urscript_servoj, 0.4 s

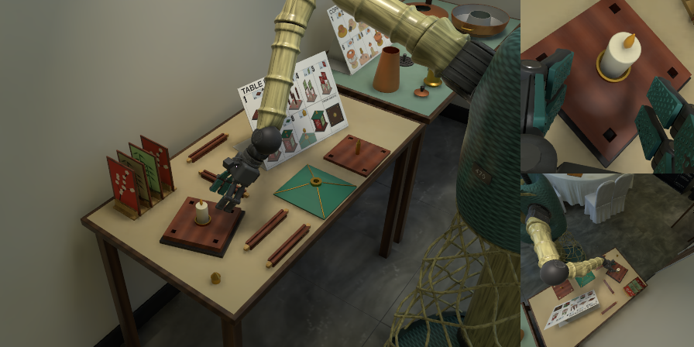R joints 129 61 7 119 20 34 106, 662 -491 120, 60 -8 -80, -12 -99 1, 70. Torso joints 734. Base. Camera 1037 709 1222, -30 -72 -63, -92 39 -1
servoj([2.2511, 1.0718, 0.1238, 2.0811, 0.3505, 0.5928, 1.8584])
rq_move(96)
set_torso([0.734])
set_base([0.000, 0.000, 0.0000])

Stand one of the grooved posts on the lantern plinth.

servoj([2.3823, 1.0733, -0.0828, 2.1262, 0.0169, 0.3898, 1.5476])
set_torso([0.735])
set_base([0.000, 0.000, 0.0008])
